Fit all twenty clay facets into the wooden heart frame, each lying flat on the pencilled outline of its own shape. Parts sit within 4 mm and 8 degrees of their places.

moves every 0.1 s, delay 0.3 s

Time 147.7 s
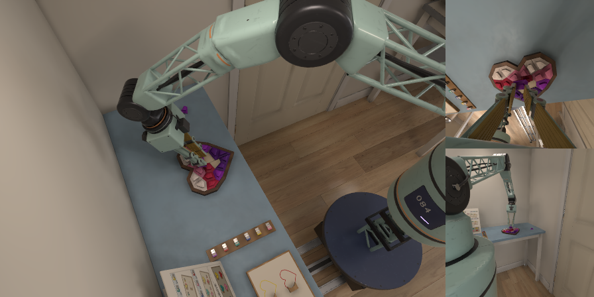C560 R484727380542590507480502598023e538577361

R500509500
R500505500
hold
R500501500
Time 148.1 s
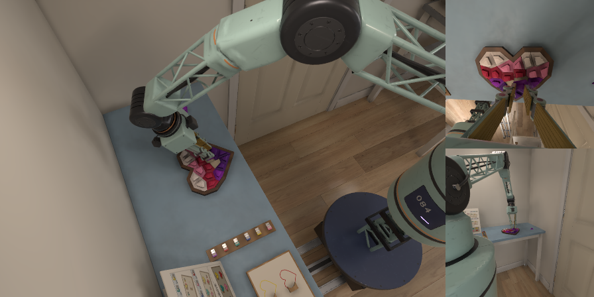C560 R485731382542590513470500595023e538577359

hold
hold
R500503500
R501506501
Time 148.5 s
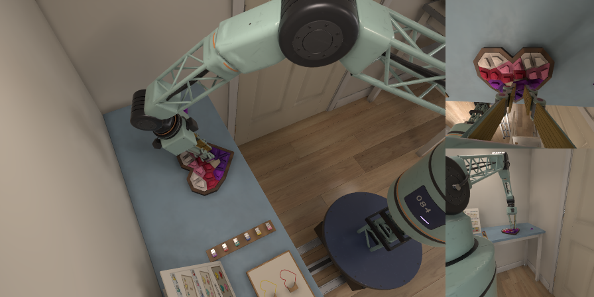C560 R485732382542590513470500595023e538578359

R501506501
R500505500
R499503500
R498503500500499500500
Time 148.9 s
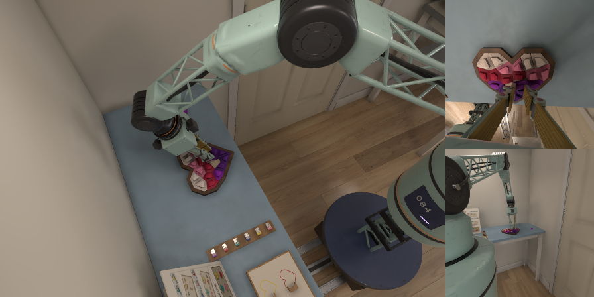C560 R486734382542590513470500595023e537579360

hold
hold
hold
R500500500500500500510
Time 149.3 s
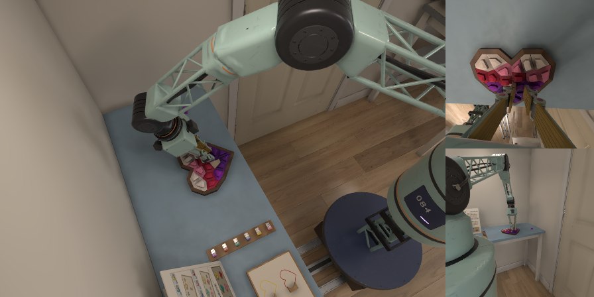C560 R485735382542590513469500595023e537580360

R500500500500500500505
hold
hold
R500498501
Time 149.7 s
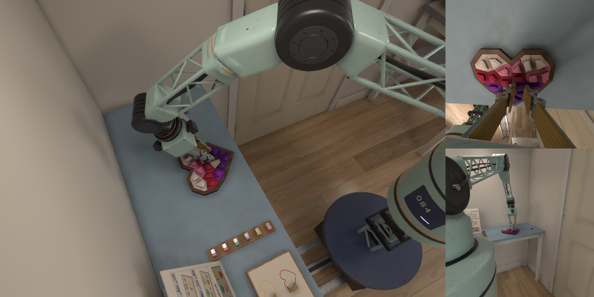C560 R485735382542590514469500595028e537580359

R500489500
R500480501500501500500
R496482509499502502500
R490491520499504504503
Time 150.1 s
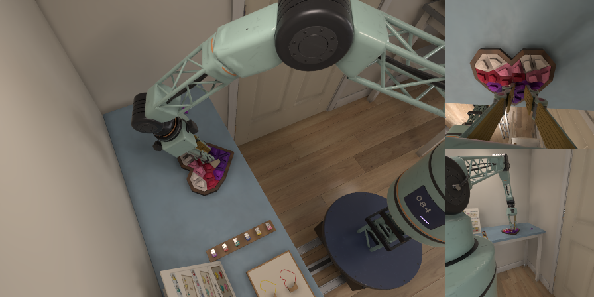C560 R485733383542590514469500595029e537579359

R484493534498507506500
R479491542497509509500
R478491547497510510500
R478493546498510511500
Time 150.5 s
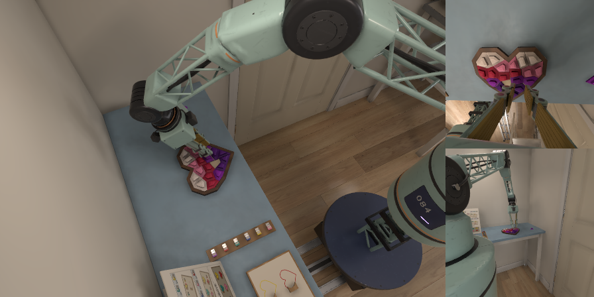C560 R482728389538592511473499596029e540575366

R477497546499510511500
R477499546500510511500
R477503547500510512500
R478505546501510512500
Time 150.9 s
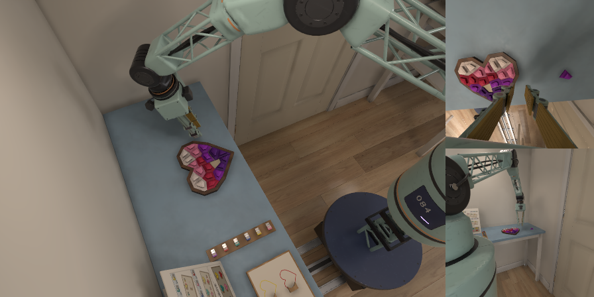C560 R471724411525597502490501600032e543575382

R478507545501510512500
R478509542501509512500
R483508534502507510500
R489506522502505507500
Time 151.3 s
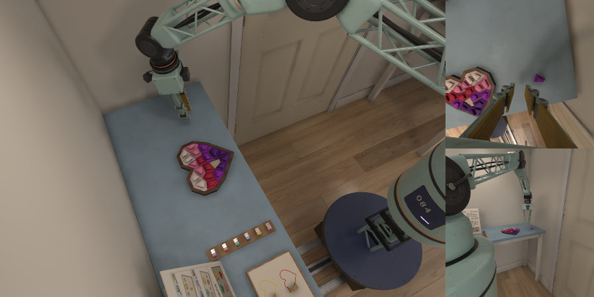C560 R462725428512599499504501600032e546580395

R494508510
R498511503
R500510499
R500505499
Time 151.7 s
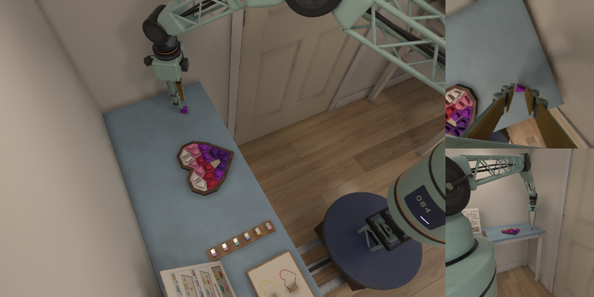C560 R455728441502600499514501599032e547584401

hold
hold
R509506499
R516512498
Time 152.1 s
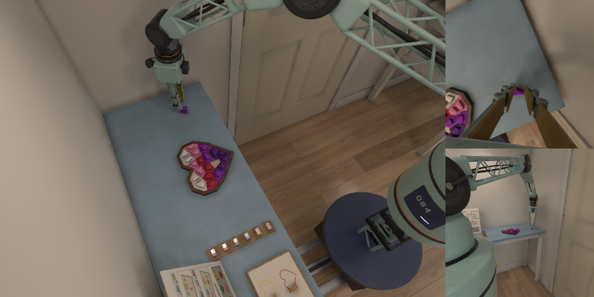C560 R455732441501600500513500599032e547585401

R512515498
R504513499
R501510500500500500500
hold
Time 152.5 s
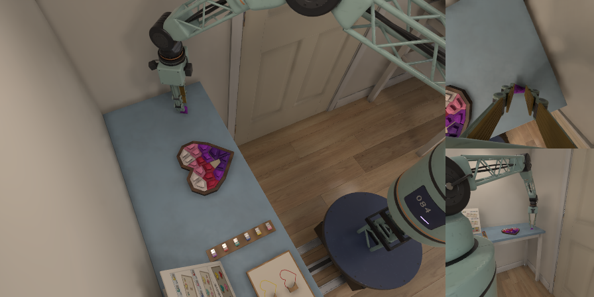C560 R460735441500600500513500599032e548583402

R500500500
R500500500500500500484
hold
R500500500
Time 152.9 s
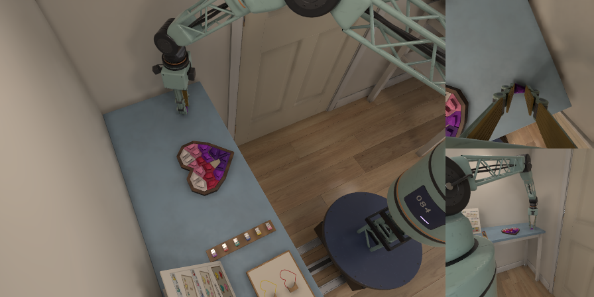C560 R460738441500600500513500599032e547584402

hold
R500498500
R500489500
R501478498
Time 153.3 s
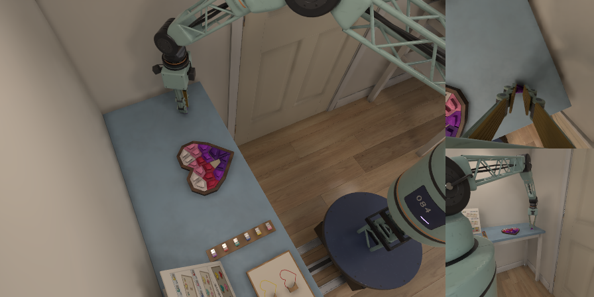C560 R460738441500600500513500599020e547584402

R505476490500503500500
R510481480500507499500
R518490466500511499500
R523494455500515499500
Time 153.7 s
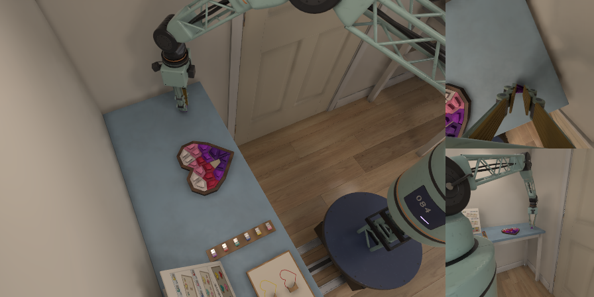C560 R461731439499600500515500599020e549577400

R526494450500516499500
R526492450499516498500
R526494451498516498500
R525498451498516497500
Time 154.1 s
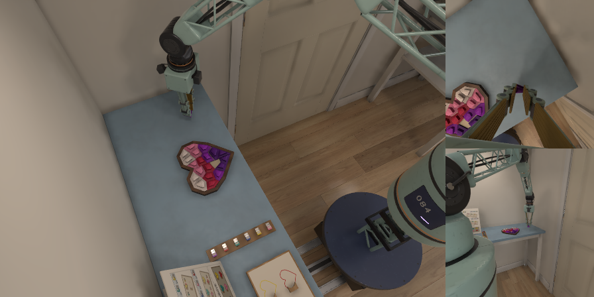C560 R470727421498600502536499593020e553562389

R525501451498516498500
R525504451498516498500
R525505451498516498500
R523507454498515498500
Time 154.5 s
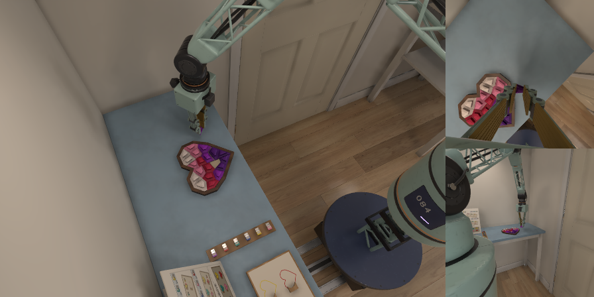C560 R480726402498600502555500583020e556551377

R518506465499511499500
R512506478499507499500
R506508490498504498500
R501511497
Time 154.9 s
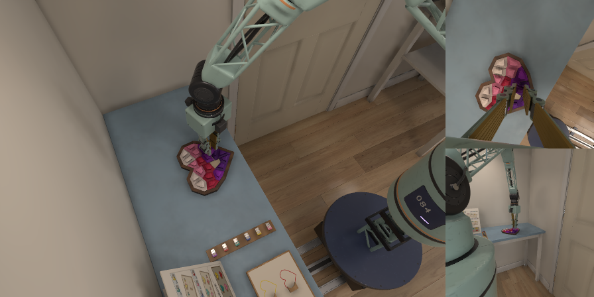C560 R492729380499600502574500567020e557545366

R499509500
R499505501
R500501500500500501500
hold
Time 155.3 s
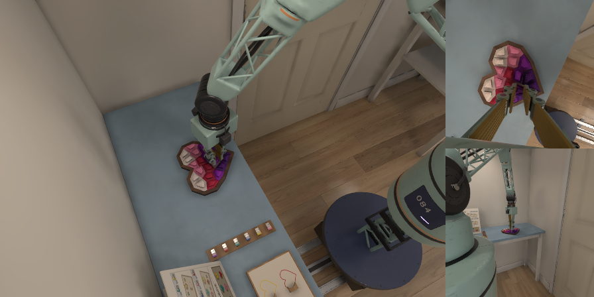C560 R494733377501600500576499564020e555548365

R500500500
hold
hold
R500503500
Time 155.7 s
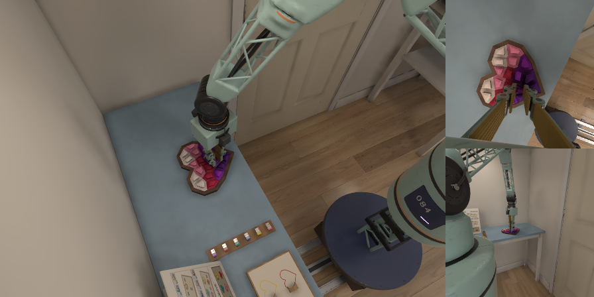C560 R494733377500600500576500564020e555548365

R501507500
R501508500
R500506500
R500503500
